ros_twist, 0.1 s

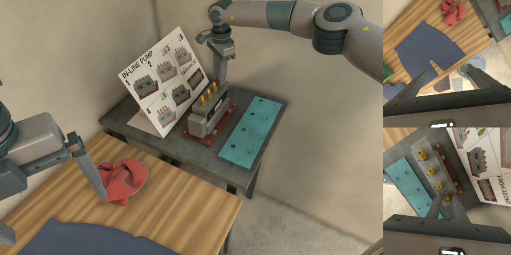R 816 -150 170, 0 0 -100, 99 -11 0, 33. L 411 437 394, 0 0 -100, 0 -100 0, 128. Base. Camera 150 325 752, 62 -31 -72, -50 -87 -5

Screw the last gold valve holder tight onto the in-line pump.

right_twist: {linear: {x: -0.022, y: 0.009, z: 0.193}, angular: {x: 0.00, y: 0.00, z: 0.00}}
right_gripper: {position: 0.033}
left_twist: {linear: {x: 0.000, y: 0.000, z: 0.000}, angular: {x: 0.00, y: 0.00, z: 0.00}}
left_gripper: {position: 0.128}
cmd_vel: {linear: {x: 0.000, y: 0.000}, angular: {z: 0.00}}
